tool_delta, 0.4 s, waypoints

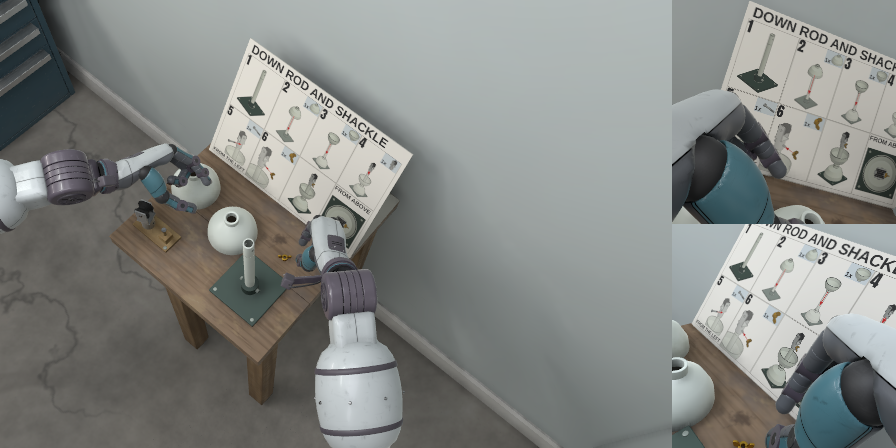R 67 1241 518, -30 93 18, 18 -13 97, 5, tips 21 40 153, 24 76 155, 9 54 93. L -156 1221 626, 74 62 -27, -35 1 -94, 28, tips 21 -25 153, 22 -91 155, 9 -54 93. Base. Camera 1368, 10 90 42, 99 -11 0

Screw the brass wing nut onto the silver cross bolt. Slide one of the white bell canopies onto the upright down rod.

R497512564505492501500t500500500i500500500m500500500 L475500533502511497501t500500500i500500500m500500500 B500500500
